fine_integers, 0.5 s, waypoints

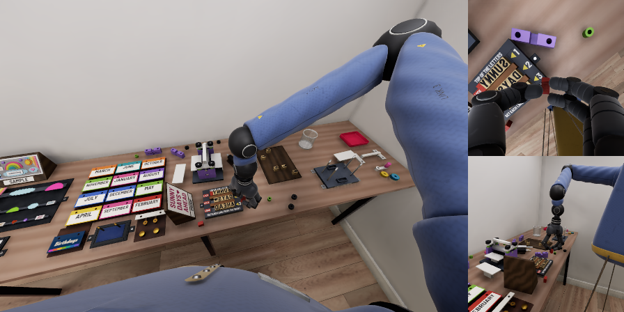R 465 30 96, 7 -1 -100, -40 -92 -2, 8, tips 0 -17 159, 15 14 160, -15 14 160. Base. Camera 135 12 754, 66 12 -75, 18 -98 0
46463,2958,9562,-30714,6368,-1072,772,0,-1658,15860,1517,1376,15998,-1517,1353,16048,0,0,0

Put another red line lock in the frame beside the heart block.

45744,15885,8581,-31275,-4301,-2189,0,0,-1349,15693,1517,1108,15872,-1517,997,15901,-5,-1,6
